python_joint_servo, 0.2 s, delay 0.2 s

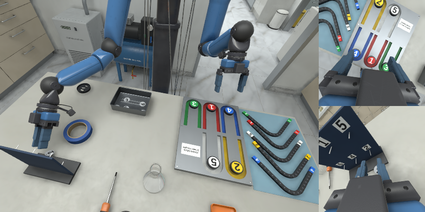R joints 38 19 75 32 -45 -15, 633 -537 73, 81 -16 -56, -40 -85 -34, 29. L joints 0 0 136 0 -110 0, 461 216 189, 44 0 -90, 0 -100 0, 94. Torso joints 735. Base. Camera 911 -146 624, -63 9 -77, 7 100 6
right.servo_j([0.656, 0.324, 1.301, 0.553, -0.783, -0.260])
right.gripper.move(0.029)
left.servo_j([0.000, -0.001, 2.375, -0.001, -1.921, 0.001])
left.gripper.move(0.094)
torso.move(0.735)
base.move(0.000, 0.000, 0.000)

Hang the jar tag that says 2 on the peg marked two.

right.servo_j([0.626, 0.445, 1.228, 0.337, -1.079, -0.211])
right.gripper.move(0.042)
left.servo_j([0.001, -0.001, 2.375, 0.000, -1.920, 0.001])
